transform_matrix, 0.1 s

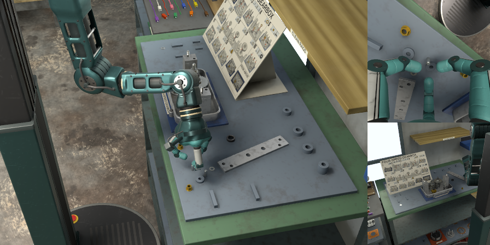R 354 -197 912, 0 0 -100, -9 100 0, 29, tips 0 -23 136, 20 12 136, -20 11 137. Base. Camera 151 -1169 1941, 14 73 -66, 98 -19 -1
matrix: -0.996 -0.092 0.002 0.354 -0.092 0.996 0.002 -0.197 -0.002 0.002 -1.000 0.912; gripper: 0.029; thumb: 0.000 -0.023 0.136; index: 0.020 0.012 0.136; middle: -0.020 0.011 0.137
base: 0.000 0.000 0.000

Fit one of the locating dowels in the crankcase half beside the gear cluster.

matrix: -0.996 -0.088 0.002 0.354 -0.088 0.996 0.002 -0.197 -0.002 0.002 -1.000 0.909; gripper: 0.027; thumb: 0.000 -0.020 0.136; index: 0.018 0.011 0.136; middle: -0.017 0.010 0.136
